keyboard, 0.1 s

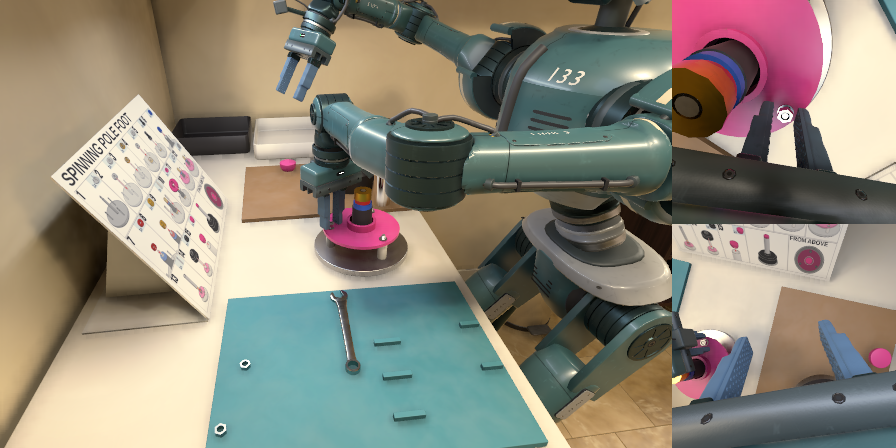R -94 204 879, -42 86 -28, -56 -1 83, 66. L -8 404 686, -1 100 0, -76 -1 -66, 22. Base. Camera 477, 0 52 86, 100 0 0

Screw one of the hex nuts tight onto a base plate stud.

L> q13 z5
